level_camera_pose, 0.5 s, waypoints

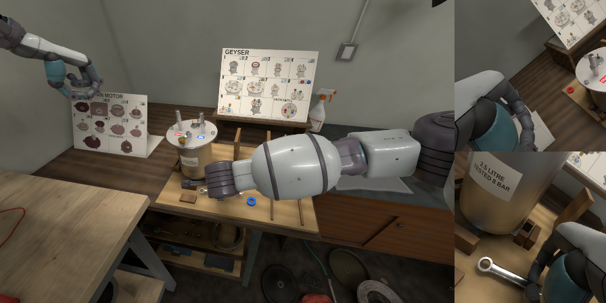R -18 542 411, 0 100 4, 14 -4 99, 0, tips 24 42 134, 28 69 134, 9 54 86. L -413 204 491, 0 100 0, -37 0 -93, 0, tips 24 -49 133, 29 -65 135, 9 -54 85. Base. Head 11 40. Camera 575, 0 64 77, 100 0 0
R495636353500600504514496599000t500500500i500500500m500500500 L397551373500600500463500407000t500500500i500500500m500500500 B500500500 E500500

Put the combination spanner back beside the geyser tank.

R495634353t501506498i500496498m500501494 Lt501499500i499501499
